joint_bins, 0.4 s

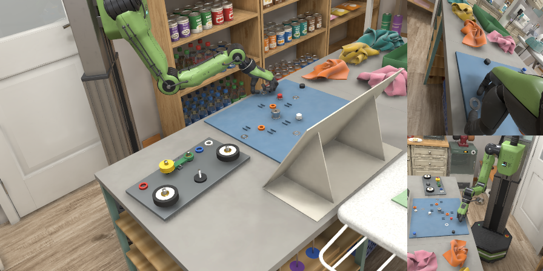R joints 15 0 97 -75 -1, 565 -151 4, 0 0 -100, 100 1 0, 21, tips 17 22 107, 17 72 108, 6 43 74, -10 40 66. Torso joints 697. Base. Camera 360 -1593 760, -4 84 -54, 99 -3 -12

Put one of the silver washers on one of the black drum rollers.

128 128 128 128 128 35 128 132 128 129 125 127 128 128 128 128 128 128 128 128 128 128
